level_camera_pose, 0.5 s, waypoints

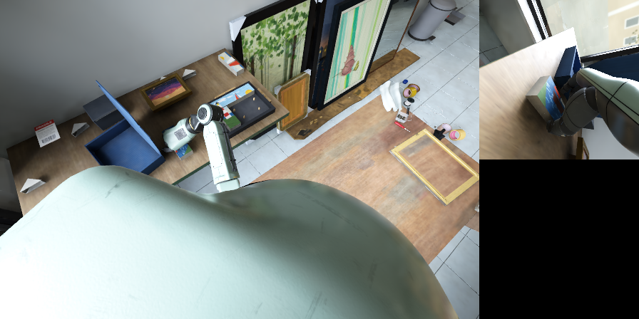R -267 768 455, -36 82 45, -79 -1 -61, 50, tips 20 16 149, 19 118 150, 8 53 89, -13 48 79. Base. Camera 799, 0 90 43, 100 0 0
R433692364464582545421499439050t500500500i500500500m500500500r500500500 B500500500

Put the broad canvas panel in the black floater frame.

R433692364464582545421499439048t500498500i500492500 B499500500
